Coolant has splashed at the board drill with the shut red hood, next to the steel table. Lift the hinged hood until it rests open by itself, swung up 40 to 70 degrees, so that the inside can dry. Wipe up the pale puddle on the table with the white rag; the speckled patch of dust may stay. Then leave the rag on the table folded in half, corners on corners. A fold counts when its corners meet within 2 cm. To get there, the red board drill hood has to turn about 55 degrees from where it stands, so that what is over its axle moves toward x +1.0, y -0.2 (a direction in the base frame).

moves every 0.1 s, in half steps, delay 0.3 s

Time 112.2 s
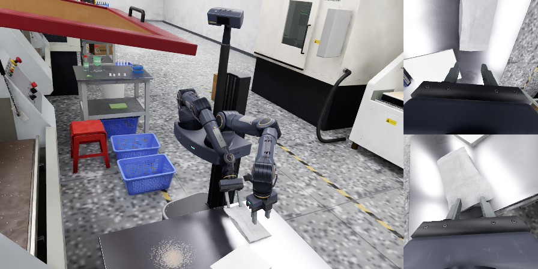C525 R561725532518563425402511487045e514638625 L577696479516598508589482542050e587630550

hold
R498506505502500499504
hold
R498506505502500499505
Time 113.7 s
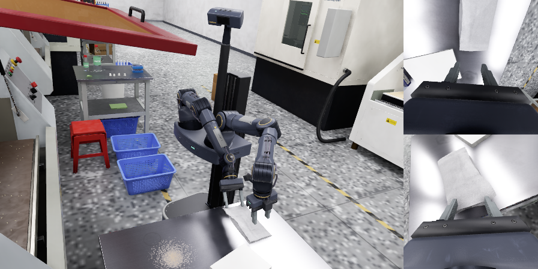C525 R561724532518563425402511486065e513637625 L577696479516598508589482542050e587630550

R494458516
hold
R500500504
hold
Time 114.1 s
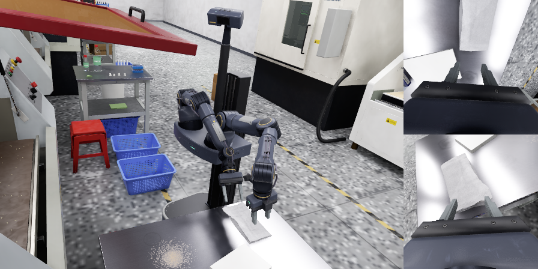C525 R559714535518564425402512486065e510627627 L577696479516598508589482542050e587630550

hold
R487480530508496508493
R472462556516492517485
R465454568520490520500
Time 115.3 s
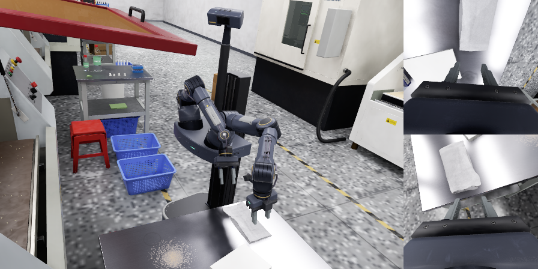C525 R552705549513577437402500480050e502612632 L577696479516598508589482542050e587630550

R499498503
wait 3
R504516481489504494497
R511534460477508488500e556534493
R515542456475508487500e543552483
R516540458474506485493e511570471
R514540457472508486500
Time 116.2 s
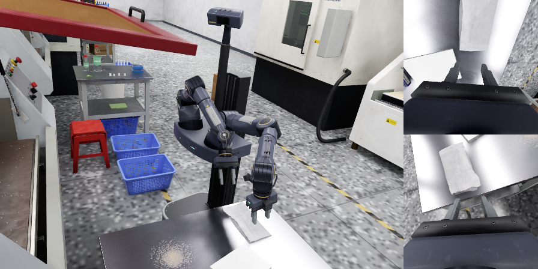C525 R552709545514571431401502483047e508615631 L577696479516598508589482542050e587630550

R512540458474508485500
R511538466479506487500
R508532479487504495500
R507526490
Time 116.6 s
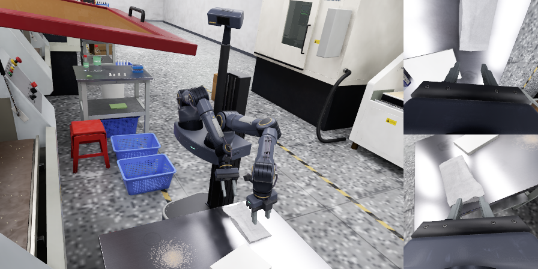C525 R555717536516557419401508487040e507632625 L577696479516598508589482542050e587630550

R503522497497500499500
R500512500
hold
hold
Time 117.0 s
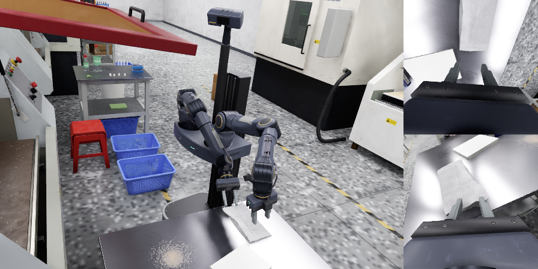C525 R557724532516550415401511489040e507642623 L577696479516598508589482542050e587630550

R502498504
R504494505501498497500
R511496504502498495500
R512502503501498493500
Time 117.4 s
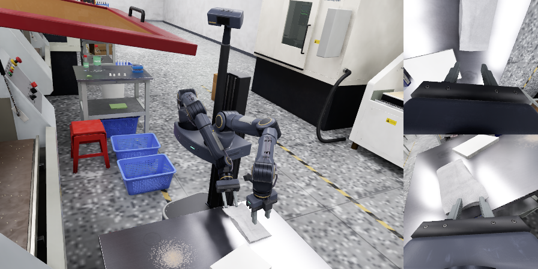C525 R557724531516549414401512489040e507642623 L577696479516598508589482542050e587630550

R510508502500498496500
R505512502501498497500
hold
R502512504
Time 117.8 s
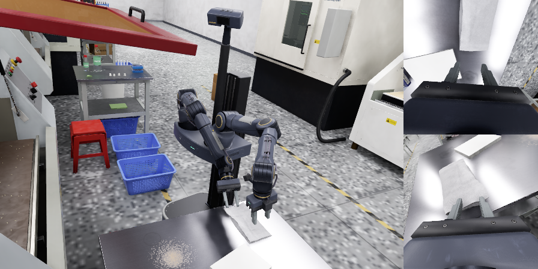C525 R559724531519549415402515487040e506643622 L577696479516598508589482542050e587630550

hold
hold
R501510506504496498503
R502508505503494501507
R502508504503494501500
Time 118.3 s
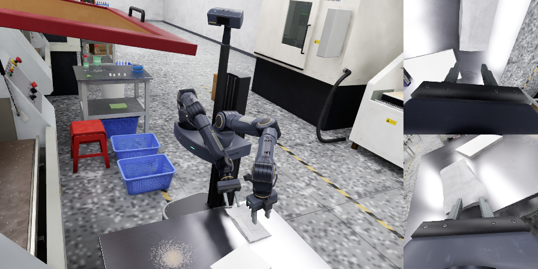C525 R559724531519548414402515487040e506644622 L577696479516598508589482542050e587630550

R502508505503492501510
R501508506502492499500
R498508505502494499504
R500508504503494501500
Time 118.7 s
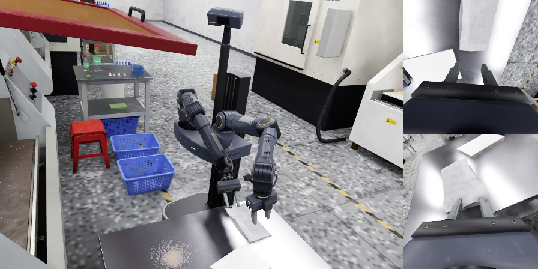C525 R559724531522548415402514483047e505643622 L577696479516598508589482542050e587630550

R500508504503492501504
R499508503503492501500
R497508503503494501500
hold
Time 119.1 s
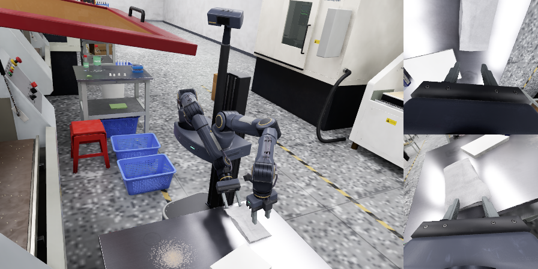C525 R560724531525548416403513478057e503644622 L577696479516598508589482542050e587630550

R500508504
hold
hold
R499496507
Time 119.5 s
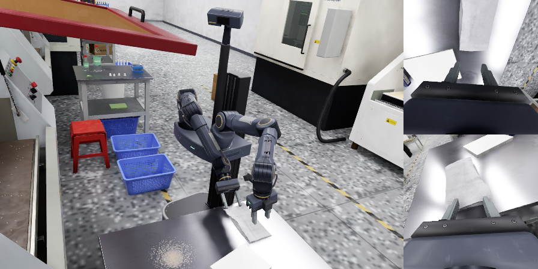C525 R559724531528549417404512475057e502644622 L577696479516598508589482542050e587630550

R496484511e501480502
R493470514e498464505
R492462517
R495472513
R496488506
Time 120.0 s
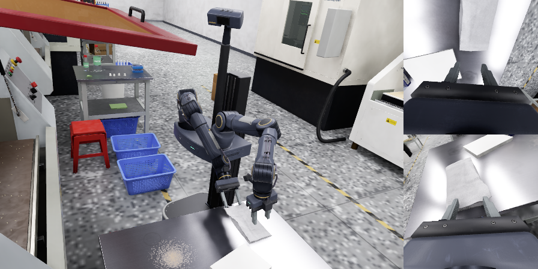C525 R559720533528549418404512475058e501639622 L577696479516598509589482542050e587630550

R499498503
hold
hold
R488492508514496507497
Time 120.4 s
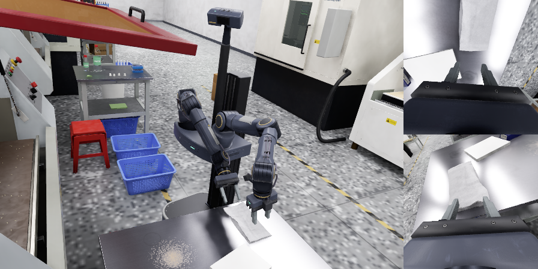C525 R558718534528550418404512475058e500636623 L577696479516598508589482542050e587630550

R478482510525494513500
R485480507517496510500e534454518
Re501494502
Re472518491
Re460524489
